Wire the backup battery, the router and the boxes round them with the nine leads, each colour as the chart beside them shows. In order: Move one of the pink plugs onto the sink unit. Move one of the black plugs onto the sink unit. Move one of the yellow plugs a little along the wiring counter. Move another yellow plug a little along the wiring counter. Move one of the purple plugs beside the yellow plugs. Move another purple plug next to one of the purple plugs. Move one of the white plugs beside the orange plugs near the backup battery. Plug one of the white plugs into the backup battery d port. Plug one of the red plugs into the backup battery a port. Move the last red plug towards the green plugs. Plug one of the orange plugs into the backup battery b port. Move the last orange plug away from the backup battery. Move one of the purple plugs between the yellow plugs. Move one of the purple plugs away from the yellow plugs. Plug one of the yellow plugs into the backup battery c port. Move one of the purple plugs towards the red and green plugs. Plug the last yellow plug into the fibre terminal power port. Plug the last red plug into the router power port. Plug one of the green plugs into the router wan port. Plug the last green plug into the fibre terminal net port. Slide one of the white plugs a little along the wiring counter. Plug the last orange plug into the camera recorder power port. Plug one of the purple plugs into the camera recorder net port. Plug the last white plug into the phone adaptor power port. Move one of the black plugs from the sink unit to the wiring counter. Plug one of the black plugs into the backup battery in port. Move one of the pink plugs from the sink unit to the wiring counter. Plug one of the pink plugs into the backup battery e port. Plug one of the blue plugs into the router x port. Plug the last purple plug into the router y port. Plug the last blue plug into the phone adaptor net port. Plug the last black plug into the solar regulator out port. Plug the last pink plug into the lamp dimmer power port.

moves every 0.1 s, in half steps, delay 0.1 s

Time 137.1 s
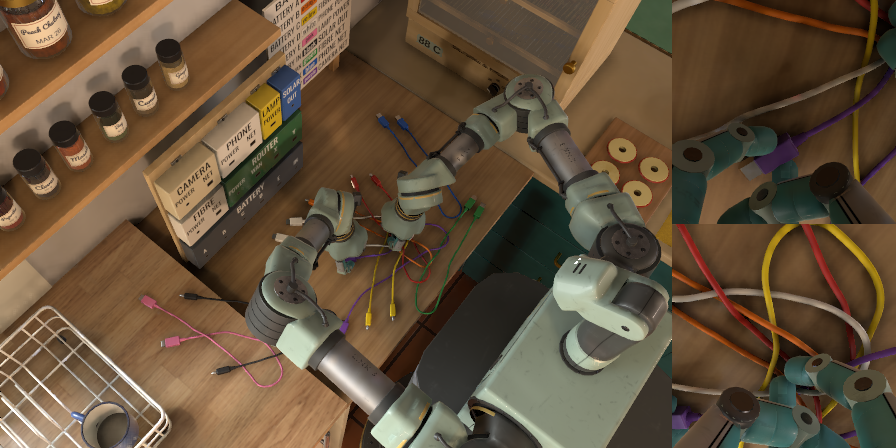C564 R537830406488599507587514452015t500528601i508505646m492504646e600759443 L515830393520598504596480519023t500472602i514494646m487493646e484740331

L502456493500494500500m507501497
L492446481500486500500t500500499m508503497
Rt500500499 L482446466500478500500m510504496
Rt500499498 L467456445500468500500m510504496e464458441
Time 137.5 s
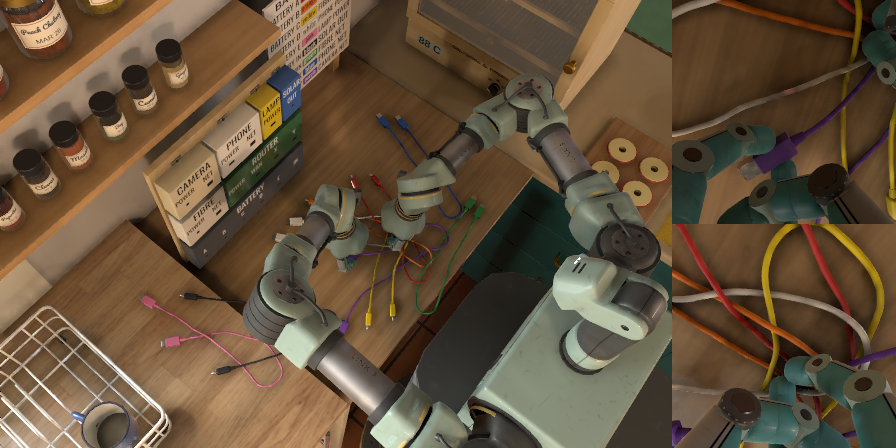C564 R537830406488599507587514452015t500528602i507505646m492503646e600759443 L515824392520598505595480523023t500472602i515493647m488494646e482735328

L458470428500460500500t500500501i493501497e457464427
L452488418500454500500i492501497e453476419
L451504413499452498500e455490418
Rt500501501 L451518416499452498500e457498418
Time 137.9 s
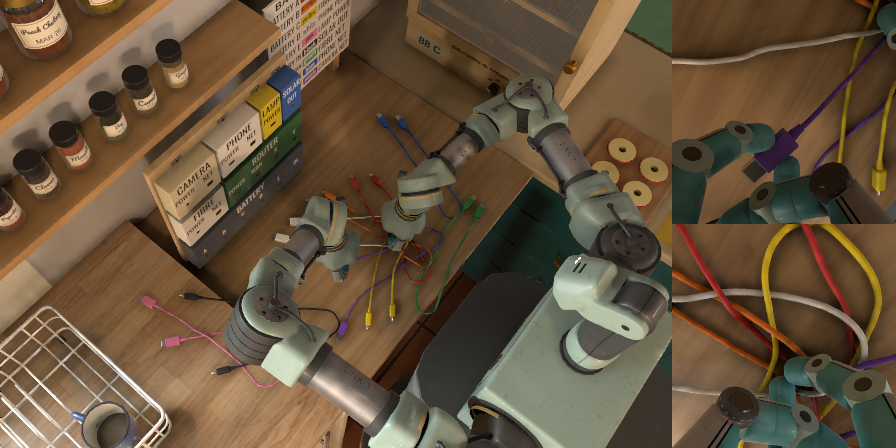C564 R537830406488599507587514452014t500527600i507505646m492503646e600759443 L508820382518598509588480543022t500472602i516493647m490496645e475730316

L454528424500456500500
R500500497t500501502 L460532437500462500500
L469532453500472500500
L481530471500482500500
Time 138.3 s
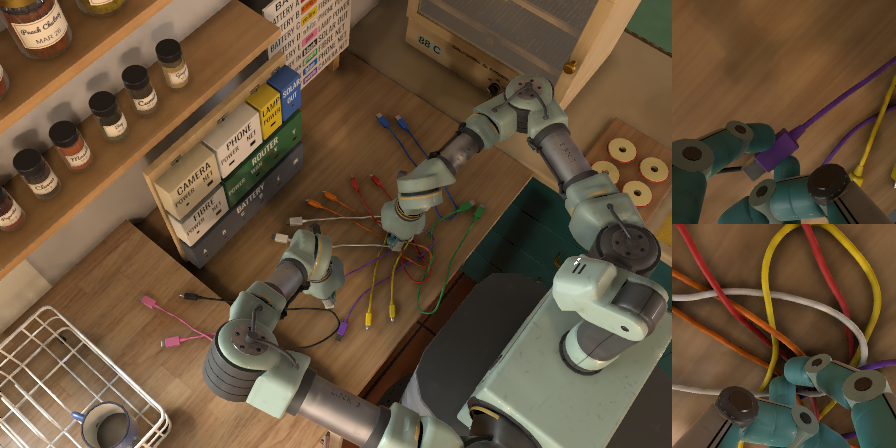C564 R537830406488599507587514452015t500528602i508505646m492503646e600759444 L501824370516598513575479562022t500471602i516494647m490496645e470731305

Rt500500499 L493528488500490500500
Rt500499498 L506524500
L511520507
L514514507
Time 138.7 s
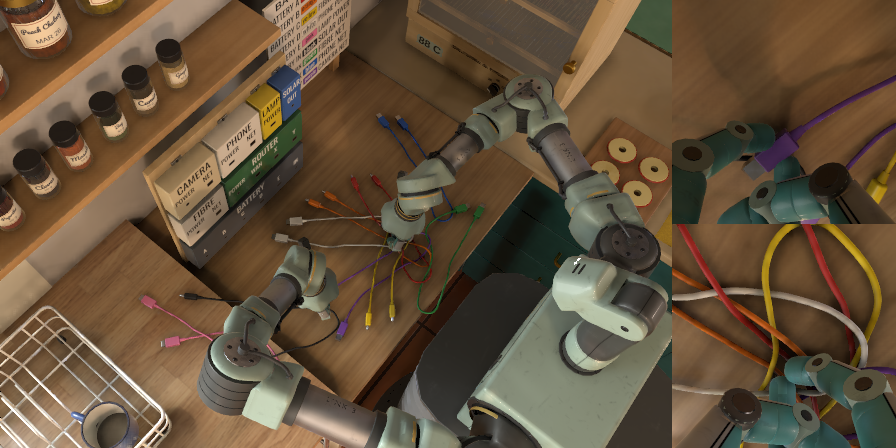C564 R537830406488599507587514452015t500528601i508505646m492503646e599759443 L500829368516598514571479567022t500471602i516493647m490496645e469734305

L509510505
Rt500500501
Lt500501498m510502496
Rt500501502 Li493501498
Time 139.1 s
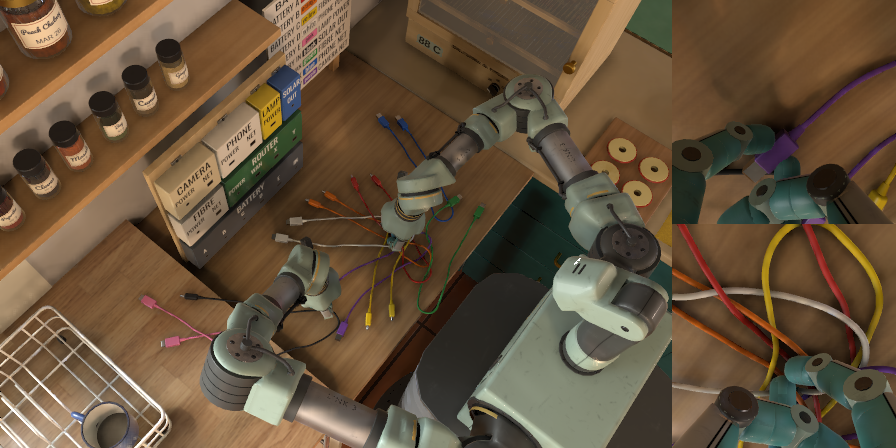C564 R537830406488599507587514452014t500528601i508505646m492504646e599759443 L500830369515598514571479567022t500472602i515493646m489497645e470734306

Lt500500499
hold
Rt500500498
L502498499500500500500t500500501
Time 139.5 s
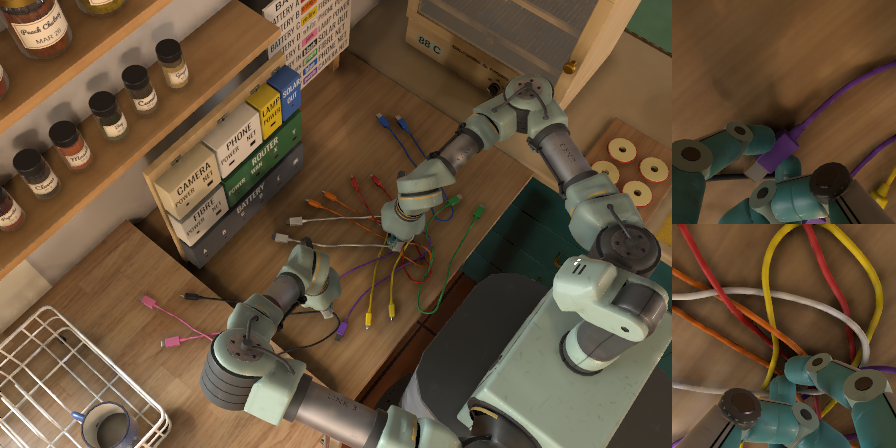C564 R537830406488599507587514452015t500528602i508505646m492504646e599759443 L500830369515598514571479567021t500472601i515493646m489497646e470734306

Rt500499498
Lt500500501i494502498
Lt500500499i493502498m511502495
Rt500500501 Lt500500498m512503495
